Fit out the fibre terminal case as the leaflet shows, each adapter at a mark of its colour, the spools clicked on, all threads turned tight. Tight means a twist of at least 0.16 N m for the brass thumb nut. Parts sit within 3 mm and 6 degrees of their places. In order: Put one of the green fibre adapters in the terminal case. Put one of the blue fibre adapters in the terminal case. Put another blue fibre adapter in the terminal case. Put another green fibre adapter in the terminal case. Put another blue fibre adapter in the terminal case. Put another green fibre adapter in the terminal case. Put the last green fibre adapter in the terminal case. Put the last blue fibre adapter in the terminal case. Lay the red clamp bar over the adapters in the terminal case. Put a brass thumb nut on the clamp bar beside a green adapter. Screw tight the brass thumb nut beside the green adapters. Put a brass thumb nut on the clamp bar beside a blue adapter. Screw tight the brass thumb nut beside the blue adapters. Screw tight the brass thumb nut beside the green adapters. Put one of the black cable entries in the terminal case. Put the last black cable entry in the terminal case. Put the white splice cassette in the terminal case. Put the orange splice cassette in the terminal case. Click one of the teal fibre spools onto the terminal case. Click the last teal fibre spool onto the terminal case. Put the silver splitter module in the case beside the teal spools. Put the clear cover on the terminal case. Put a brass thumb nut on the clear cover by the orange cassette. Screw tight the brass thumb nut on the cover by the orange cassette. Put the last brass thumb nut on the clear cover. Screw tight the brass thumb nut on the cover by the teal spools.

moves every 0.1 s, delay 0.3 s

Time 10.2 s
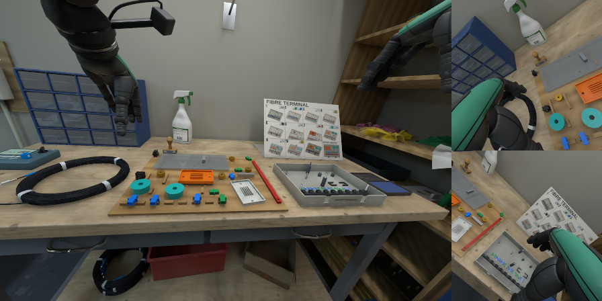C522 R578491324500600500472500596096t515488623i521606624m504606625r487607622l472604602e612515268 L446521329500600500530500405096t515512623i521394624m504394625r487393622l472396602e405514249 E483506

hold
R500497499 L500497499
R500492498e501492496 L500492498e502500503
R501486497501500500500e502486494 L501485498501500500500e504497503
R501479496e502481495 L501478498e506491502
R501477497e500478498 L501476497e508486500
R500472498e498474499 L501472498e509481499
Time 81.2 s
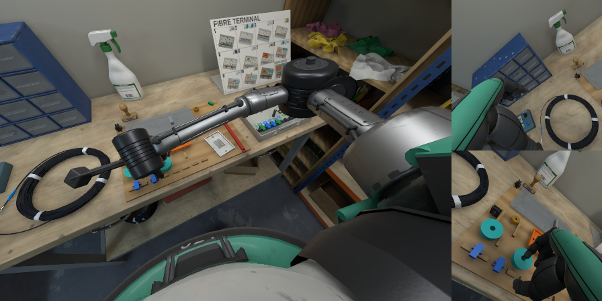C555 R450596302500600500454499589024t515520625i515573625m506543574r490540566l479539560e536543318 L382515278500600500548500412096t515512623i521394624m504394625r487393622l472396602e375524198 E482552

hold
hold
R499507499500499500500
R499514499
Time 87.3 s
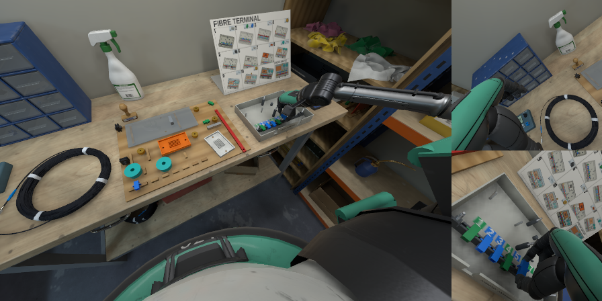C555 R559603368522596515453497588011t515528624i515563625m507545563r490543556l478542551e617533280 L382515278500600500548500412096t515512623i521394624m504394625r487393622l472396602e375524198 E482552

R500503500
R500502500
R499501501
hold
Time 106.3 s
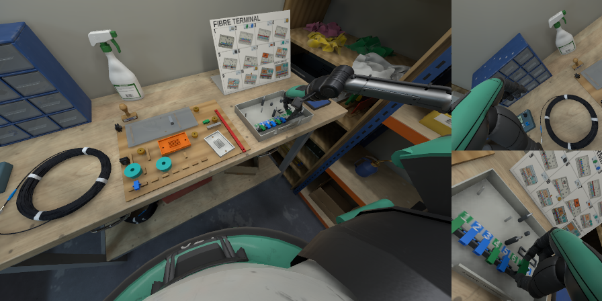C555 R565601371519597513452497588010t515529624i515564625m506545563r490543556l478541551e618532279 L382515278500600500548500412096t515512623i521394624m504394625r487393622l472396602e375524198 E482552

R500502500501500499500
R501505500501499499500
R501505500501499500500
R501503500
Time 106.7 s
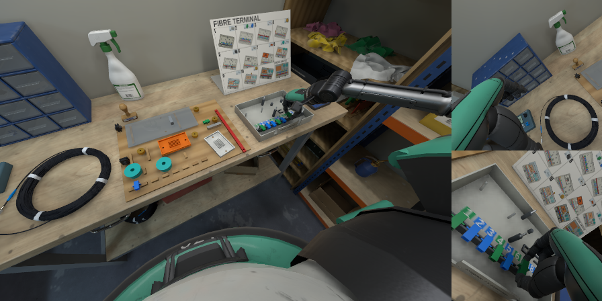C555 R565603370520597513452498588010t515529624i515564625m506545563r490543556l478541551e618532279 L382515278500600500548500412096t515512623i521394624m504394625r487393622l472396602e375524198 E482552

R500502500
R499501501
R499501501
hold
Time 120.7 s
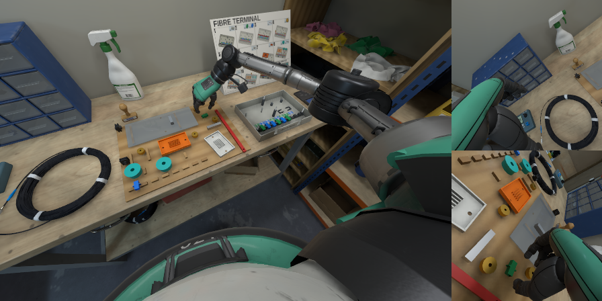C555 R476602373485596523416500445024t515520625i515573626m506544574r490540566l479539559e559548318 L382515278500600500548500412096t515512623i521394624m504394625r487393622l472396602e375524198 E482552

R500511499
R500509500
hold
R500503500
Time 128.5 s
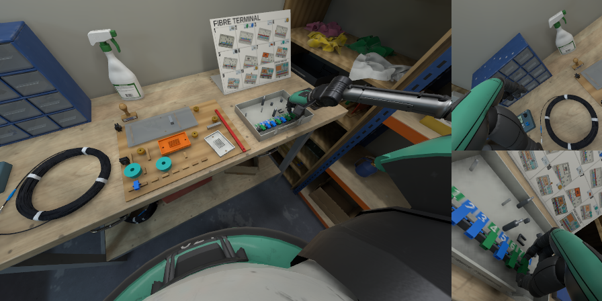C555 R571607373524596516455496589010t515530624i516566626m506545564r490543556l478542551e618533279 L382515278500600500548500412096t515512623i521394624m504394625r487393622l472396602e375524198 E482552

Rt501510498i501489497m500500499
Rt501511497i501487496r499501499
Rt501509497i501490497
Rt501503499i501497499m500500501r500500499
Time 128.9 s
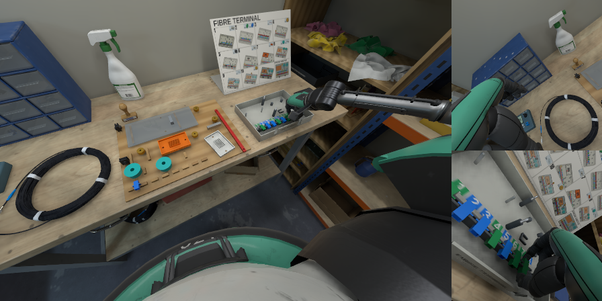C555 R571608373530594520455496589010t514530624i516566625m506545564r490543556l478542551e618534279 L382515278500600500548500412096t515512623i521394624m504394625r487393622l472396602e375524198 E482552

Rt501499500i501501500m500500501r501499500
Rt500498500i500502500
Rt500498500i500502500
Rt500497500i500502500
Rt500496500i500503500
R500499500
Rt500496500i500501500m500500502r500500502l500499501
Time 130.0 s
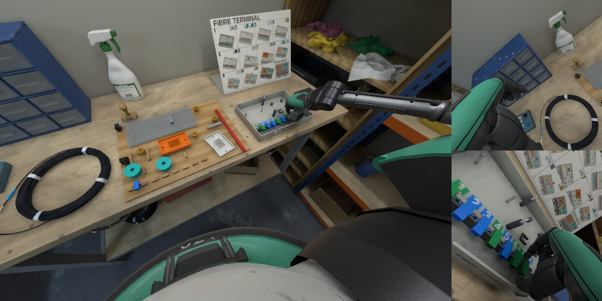C555 R571608373530594519455496589016t514527624i515571625m506545564r491542556l478542551e618534279 L382515278500600500548500412096t515512623i521394624m504394625r487393622l472396602e375524198 E482552

R500491499t502493501m500500506r499499503
R499487499t501501500i500498500m500500505r500498506l501499505
R494480497500498500500t500506500i500496500
R487475493499496501500l501500503
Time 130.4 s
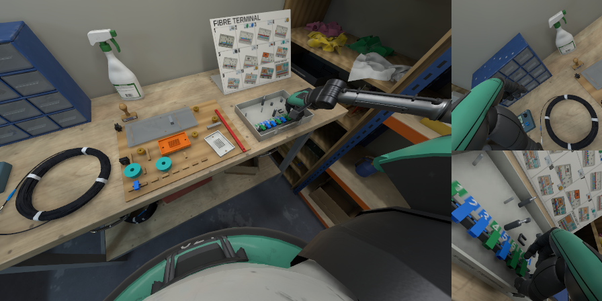C555 R571607373530594519455496589020t514522624i515572625m506544568r490542560l478540554e618533279 L382515278500600500548500412096t515512623i521394624m504394625r487393622l472396602e375524198 E482552

R473479485499491502500t500505500i500496500
R460486477498487502500t499500500i499500500
R453493473498485503500t500505499i500495499m500500499r500500499
R451497473497484503500t500502500i500498500m499500500r500501500
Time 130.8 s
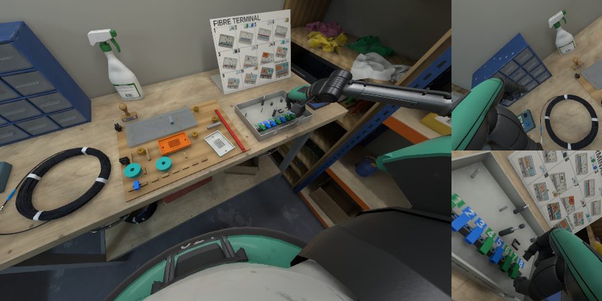C555 R568599372528594520453496588019t516523624i515570625m506544574r490540566l479539560e619532278 L382515278500600500548500412096t515512623i521394624m504394625r487393622l472396602e375524198 E482552

R451500473497484503500t500504499i500496499m500500499
R451500472497484503500t500509498i501491498m500500498r500501498l500500498
R452500472497484503500t500501500i500499500m500500501r500499500l500500501
R451499473497484502500t500505499i501495499m500500499r500500499l500500499e491503519
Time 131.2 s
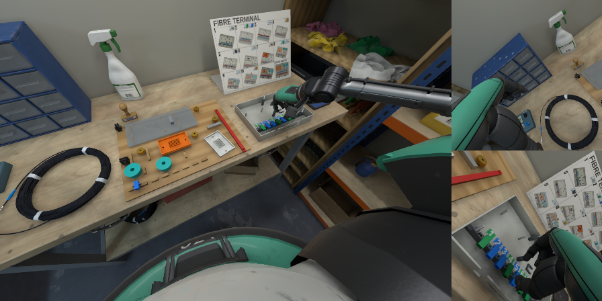C555 R553595363522595522438496579014t515526624i515567625m506544574r490540566l479539559e619532278 L382515278500600500548500412096t515512623i521394624m504394625r487393622l472396602e375524198 E482552

R451499473496485502500t499495501i499505501m500500502r500500501l500500501e489503521
R452499474497484502500i499503501e486507522
R452501472496484502500t500496501r500500501e483509524
R451500473496484502500
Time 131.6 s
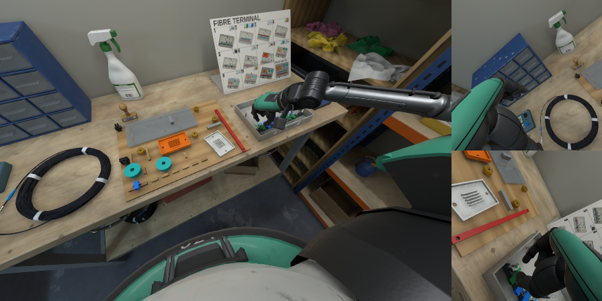C555 R530596350513597522420497560007t515531623i516563624m506543573r490540565l479539559e616534284 L382515278500600500548500412096t515512623i521394624m504394625r487393622l472396602e375524198 E482552

R451499473496484502500
R452499474497484501500
R452500474497485501500
R451500473496485501500
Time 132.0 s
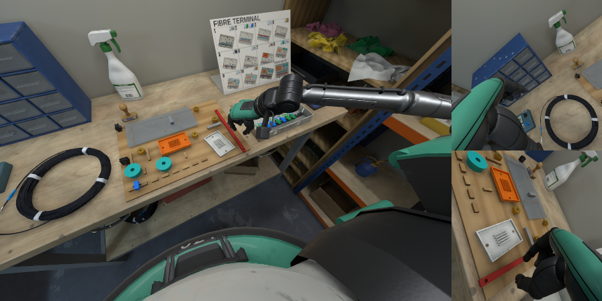C555 R509596338506598519409498541012t515528624i515566625m506543574r490540566l478539559e608537294 L382515278500600500548500412096t515512623i521394624m504394625r487393622l472396602e375524198 E482552

R451499473496484501500e464507527
R451499474496484501500e460505526
R451499474496484501500e455504524
R451500474496485500500
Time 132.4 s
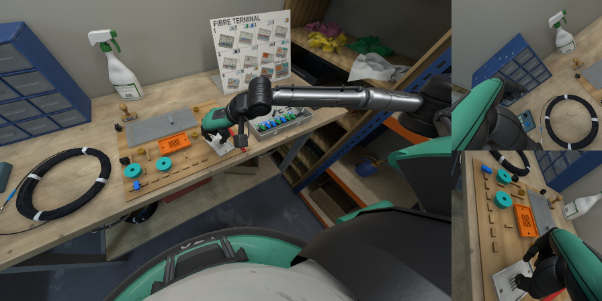C555 R489596326502599515402499519012t515528624i515566625m506543574r490540566l478539559e596541305 L382515278500600500548500412096t515512623i521394624m504394625r487393622l472396602e375524198 E482552

R451499474497485500500
R451500473497484500500
R451499473497484500500
R451500474497485500500
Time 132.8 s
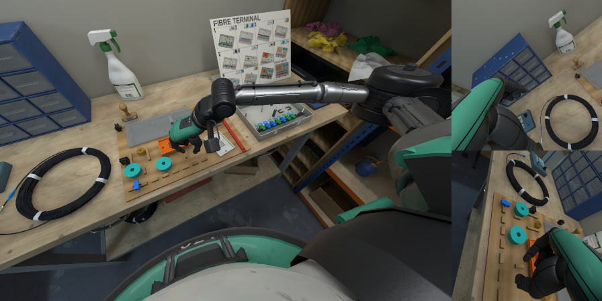C555 R468595315499600509400499497012t515528624i515566625m506543574r490540566l478539559e577543315 L382515278500600500548500412096t515512623i521394624m504394625r487393622l472396602e375524198 E482552

R451501475497485500500e445504501
R454504476497486499500e447504497
R464509481498489499500e458506494
R476514487498492500500e473509494
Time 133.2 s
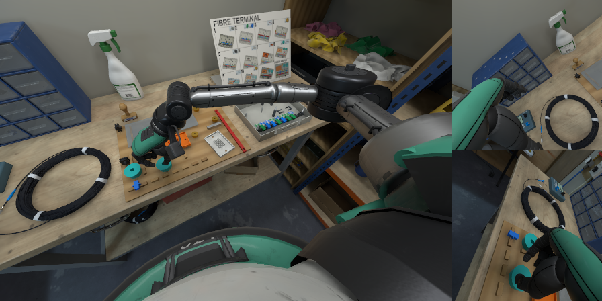C555 R448596303499600504403500474012t515528624i515566625m506543574r490540566l478539559e555546319 L382515278500600500548500412096t515512623i521394624m504394625r487393622l472396602e375524198 E482552

R489510494
hold
hold
R501500500
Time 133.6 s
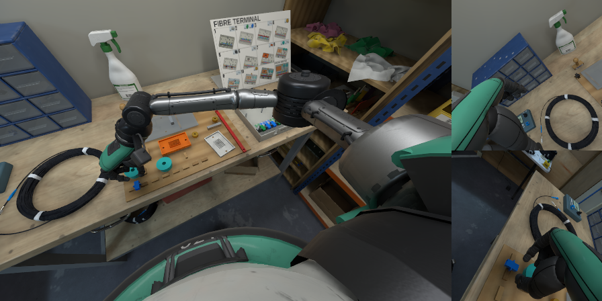C555 R432599294501600500409501458012t515528624i515566625m506543574r490540566l478539559e537549317 L382515278500600500548500412096t515512623i521394624m504394625r487393622l472396602e376524198 E482552

hold
hold
R500508500
R500515500
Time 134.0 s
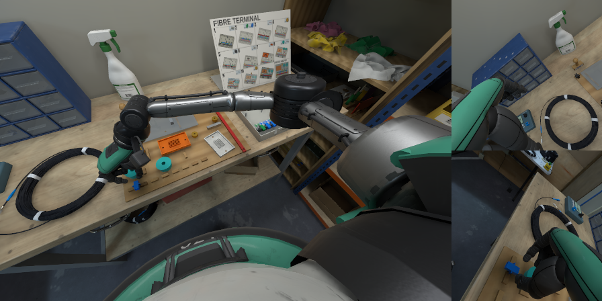C555 R431600294500600500410500457012t515528624i515566625m506543574r490540566l478539559e535549316 L382515278500600500548500412096t515512623i521394624m504394625r487393622l472396602e375524198 E482552

R500517500
R500514501
R501509500
hold
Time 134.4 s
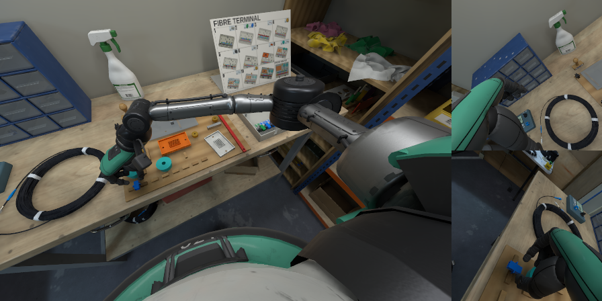C555 R431604294500600500410500457012t515528624i515566625m506543574r490540566l478539559e536551316 L382515278500600500548500412096t515512623i521394624m504394625r487393622l472396602e375524198 E482552

hold
Rt500502500i500497500
Rt500504500i500495500
hold
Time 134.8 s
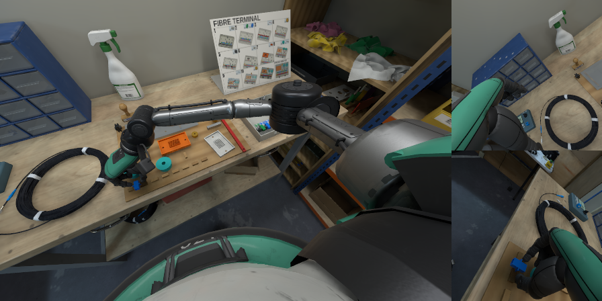C555 R431607294500600500410500457012t515528624i515566625m506543574r490540566l478539559e535553316 L382515278500600500548500412096t515512623i521394624m504394625r487393622l472396602e375524198 E482552

Rt500504500i500495500
Rt500505500i500495500
hold
Rt500506500i500497500
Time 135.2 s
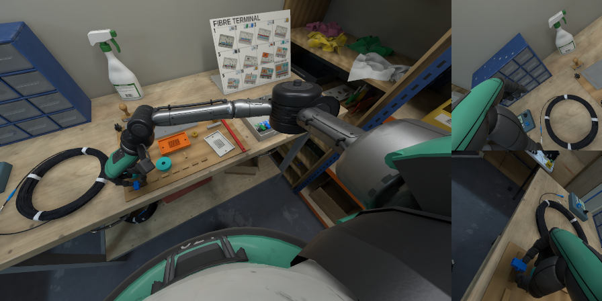C555 R431607294500600500410500457009t515529624i515562625m506543574r490540566l478539559e535552316 L382515278500600500548500412096t515512623i521394624m504394625r487393622l472396602e375524198 E482552

Rt500507500
Rt501505499i501496499
R499503499t501513497i502491497m500500498r500500498l501500499
R499502499t502517495i503485495m500500497r500500497l501500497
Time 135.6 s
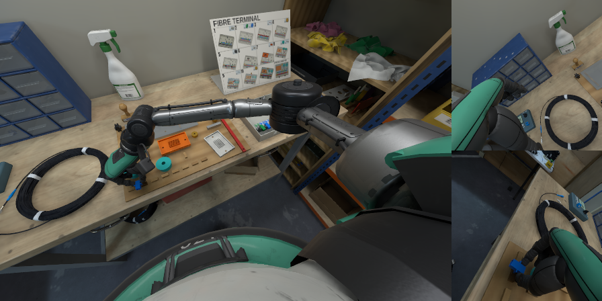C555 R431607294500600500410500457005t515530625i516557626m506543574r490540566l478539559e535552316 L382515278500600500548500412096t515512623i521394624m504394625r487393622l472396602e375524198 E482552

R499498499t501514496i501489497m500500497
R500492500t501512496i501490497m500500497r500500497
R500487500t501509497i500492497m500500497r500500497l501500498
R500487500t501507498i501493497m500500497l500500498
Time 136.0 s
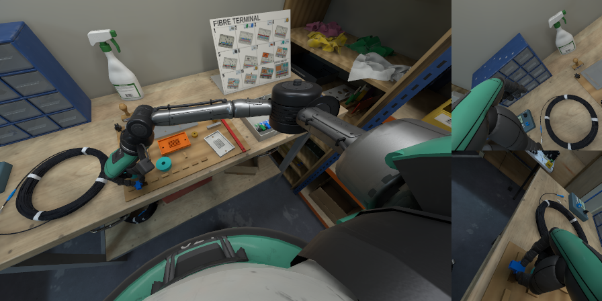C555 R431607294500600500410500457002t515532625i517555625m506543572r490540564l479539558e535552316 L382515278500600500548500412096t515512623i521394624m504394625r487393622l472396602e375524198 E482552

R500492500t502505499i501494498m500500497r500500497l500500498
Ri501495499r500501498l500501499
R500499500t501507498i501493498
hold
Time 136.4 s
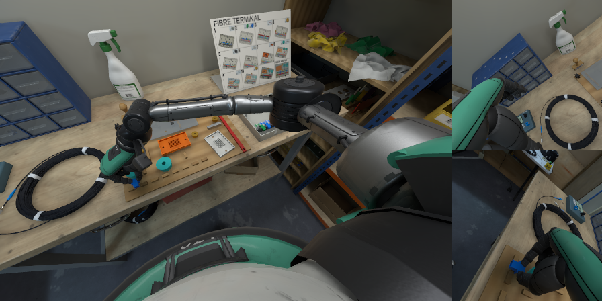C555 R431602294500600500410500457002t514533625i516556626m506544569r490540561l479539555e536551316 L382515278500600500548500412096t515512623i521394624m504394625r487393622l472396602e375524198 E482552

R502499501t501506499i501495498
R510497509t501505499m500500501r499500501
R521495518500500501500l500500501
R531496527499500502500r500500502
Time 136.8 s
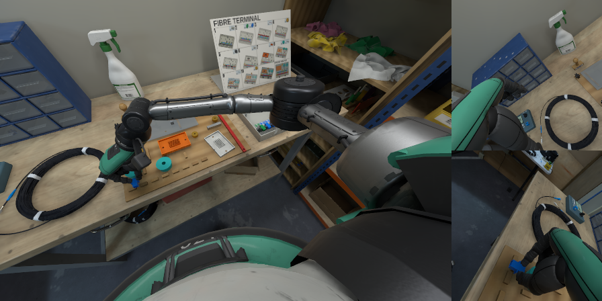C555 R431602294500600500410500457002t515532625i516556626m506544567r490541559l479540554e536551316 L382515278500600500548500412096t515512623i521394624m504394625r487393622l472396602e375524198 E482552

R537498533t501506498i501494498r500500501e539499503
R541500536498500501500t501507498e540498501
R541499536498500502500i501493498r500501499
R541500536t501509498i501491497m500500499r500501498l500500499
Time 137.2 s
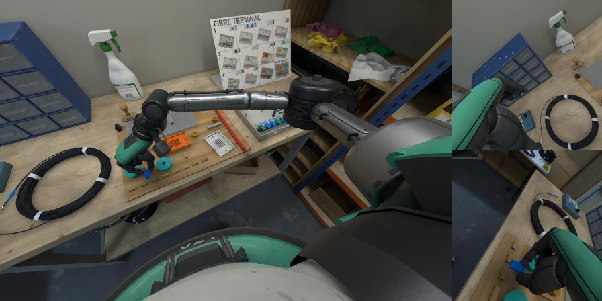C555 R441600302498600500410498457003t515532625i516556626m506544568r490541561l479540555e544551318 L382515278500600500548500412096t515512623i521394624m504394625r487393622l472396602e375524198 E482552

R540501536499500501500t501510498i501490497m500500497r500501497l500501498
R540502536498500501500
R538504534498500501500i501491497m500500497r500501498l501501498e526499494
R529509526499500501500t501508498i501493498m500501498
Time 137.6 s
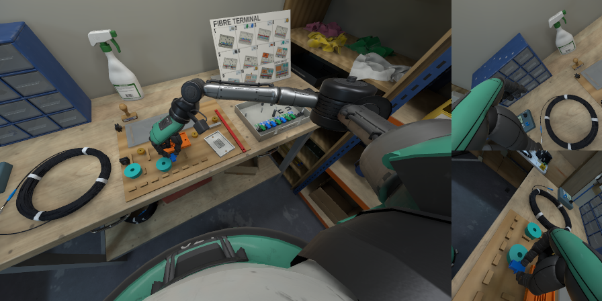C555 R455600316496600498410495457002t515532625i516556626m506544568r490542560l478540555e561551317 L382515278500600500548500412096t515512623i521394624m504394625r487393622l472396602e375524198 E482552

R519515517t501506498i501494498m500501500
R509515508t501505499i501495499m500500502r500499502l500499501
R502511502t501504499i501496499m500499504r500499503l500499502
R499508500m500499504r500499503l500499503
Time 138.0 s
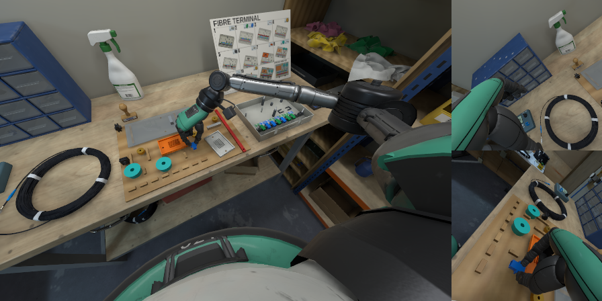C555 R471603330494600495410492457003t515532625i516556626m507544564r490543558l479541552e571551315 L382515278500600500548500412096t515512623i521394624m504394625r487393622l472396602e375524198 E482552

R500507500t500504499i500497499m500500504r500499503l500499503
R500505500r500499503
Rt500503499m500500502l500499502
R500501499m500500502r500500502
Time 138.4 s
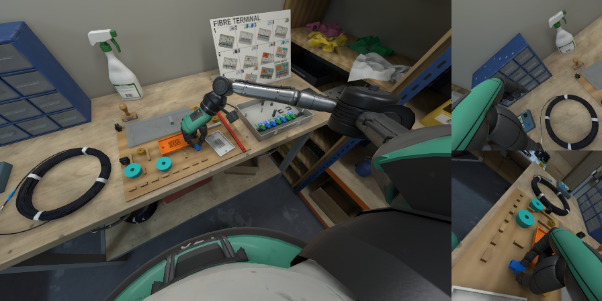C555 R472607332494600495410492457003t515532625i516556626m507544568r490541560l479540554e572553314 L382515278500600500548500412096t515512623i521394624m504394625r487393622l472396602e375524198 E482552

Rl501500501
Ri500498499
Rt500501500i500499500m500500499l500501500
Rt500499500i500501500r500500499l499500499
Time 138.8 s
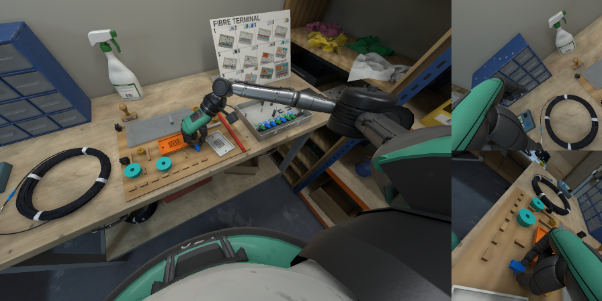C555 R472608332494600495410493457003t515532625i516556626m507544571r490540563l478539557e572554314 L382515278500600500548500412096t515512623i521394624m504394625r487393622l472396602e375524198 E482552

Ri500501500
Rt500498500i500502500
Rt500497500i499503500
Rt500493500i499507499m500500501r500500501l501500501
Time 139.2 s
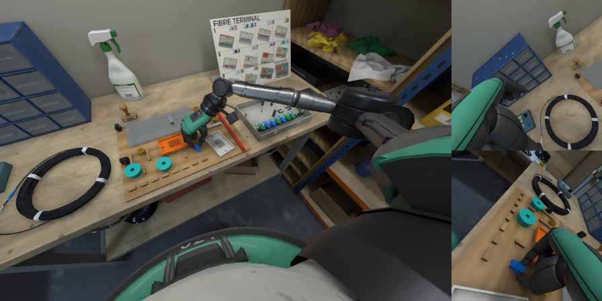C555 R472608332494600495410493457004t515532625i516557626m507544571r490541564l478540557e572554314 L382515278500600500548500412096t515512623i521394624m504394625r487393622l472396602e375524198 E482552

Rt500487500i499512499m500500502r500500502
Rt501485500l501500502
Rt501487500i500506500m500500502r500500502
Rt500490500l500500502
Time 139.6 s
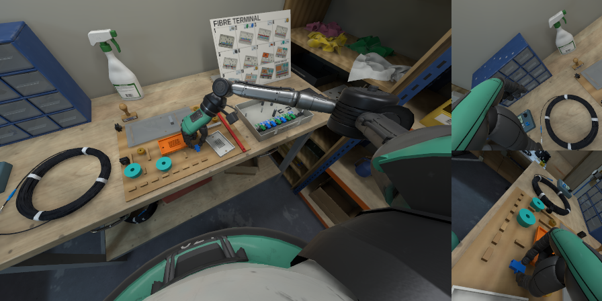C555 R472608331494600495410493457008t515529624i515562626m507544571r490541563l478539557e572554314 L382515278500600500548500412096t515512623i521394624m504394625r487393622l472396602e375524198 E482552

hold
R501500500
R501492501t500497500
R500484501500501500500t500495500i500503500
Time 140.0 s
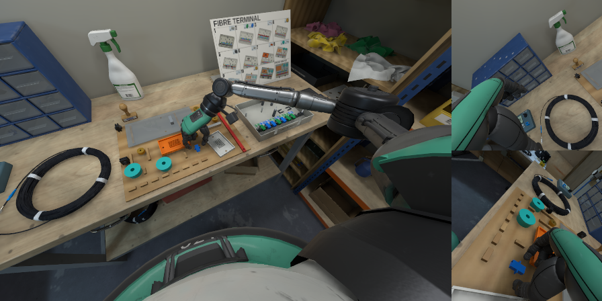C555 R472608331494600495410493457024t516518624i515570625m507544574r490541566l479539559e572554314 L382515278500600500548500412096t515512623i521394624m504394625r487393622l472396602e375524198 E482552

R500481500500506500500t500501500
R500484499500512500500t500505501i500503500
R501490498500516500500t500507501
R501494498500518499500t500505500
